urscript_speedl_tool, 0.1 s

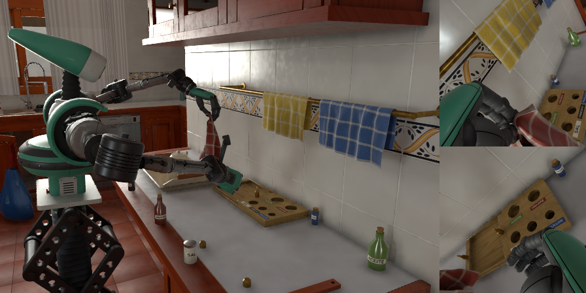R 15 398 1227, -29 27 92, 89 44 15, 38, tips 15 21 125, 21 73 125, 4 73 126, -12 74 122, -28 75 110. L -37 232 1454, 25 97 -8, -92 26 29, 0, tips 12 -53 119, 23 -57 126, 3 -58 126, -13 -50 122, -28 -52 109. Base. Camera 591, 0 23 97, 100 1 0

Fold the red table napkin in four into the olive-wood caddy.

speedl(in_tool([0.007, 0.006, 0.055, 0.03, 0.10, -0.34]), a=5) # right
rq_move(155) # right
set_thumb([0.000, 0.000, 0.000]) # right
set_index([0.000, 0.000, 0.000]) # right
set_middle([0.000, 0.000, 0.000]) # right
set_ring([0.000, 0.000, 0.000]) # right
set_little([0.000, 0.000, 0.000]) # right
speedl(in_tool([-0.005, -0.005, -0.026, 0.09, 0.02, 0.26]), a=5) # left
rq_move(255) # left
set_thumb([0.000, 0.000, 0.000]) # left
set_index([0.000, 0.000, 0.000]) # left
set_middle([0.000, 0.000, 0.000]) # left
set_ring([0.000, 0.000, 0.000]) # left
set_little([0.000, 0.000, 0.000]) # left
set_base([0.000, 0.000, 0.00])
